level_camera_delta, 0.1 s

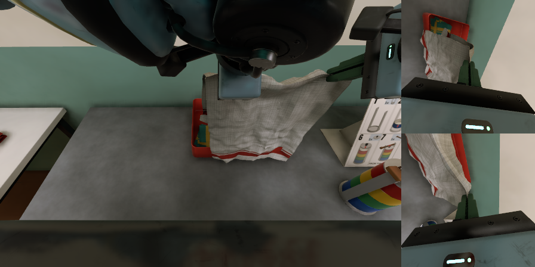R 263 167 276, 0 72 70, -1 -70 72, 3. L 47 162 270, 0 70 71, 0 -71 70, 2. Base. Head 0 52. Camera 561, 0 79 61, 100 0 0

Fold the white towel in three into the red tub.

R498499498500500500503 L498499498500500500498 B508492500 E500500
